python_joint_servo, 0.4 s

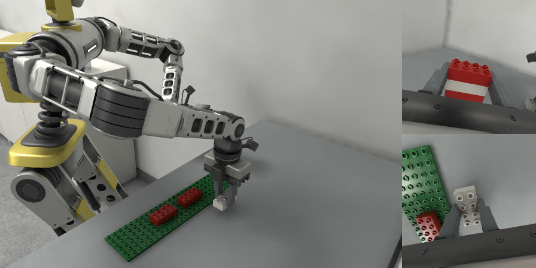R joints 88 42 -112 87 -91 67 -3, 485 -234 41, 1 0 -100, 75 -66 1, 30. L joints 73 28 -120 110 142 75 -61, 503 26 144, 94 -35 0, -35 -94 0, 63. Torso joints 403. Base. Camera 410 -898 570, 1 89 -46, 100 -1 1
right.servo_j([1.539, 0.738, -1.948, 1.524, -1.583, 1.166, -0.053])
right.gripper.move(0.030)
left.servo_j([1.279, 0.496, -2.093, 1.922, 2.470, 1.309, -1.061])
left.gripper.move(0.063)
torso.move(0.403)
base.move(0.000, 0.000, 0.000)

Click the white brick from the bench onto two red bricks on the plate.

right.servo_j([1.619, 0.945, -2.000, 1.932, -1.687, 1.192, 0.176])
right.gripper.move(0.020)
left.servo_j([1.277, 0.494, -2.093, 1.919, 2.468, 1.309, -1.060])
left.gripper.move(0.053)
torso.move(0.405)
